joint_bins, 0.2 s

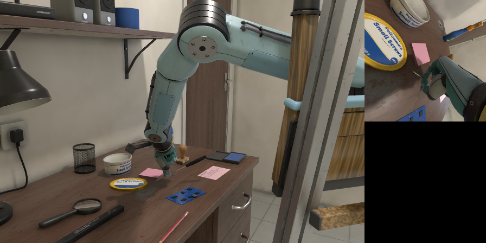R joints -88 69 -45 103 7 18 56, 627 330 24, -4 -32 -95, 100 -4 -3, 0, tips 18 39 107, 19 51 108, 7 45 63, -10 43 56, -22 42 51. Torso joints 708. Camera -400 584 450, 94 -28 -21, -28 -96 1

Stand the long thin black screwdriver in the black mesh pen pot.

133 111 133 136 133 109 127 0 128 128 128 128 128 128 128 128 128 128 128 128 128 128 128 128
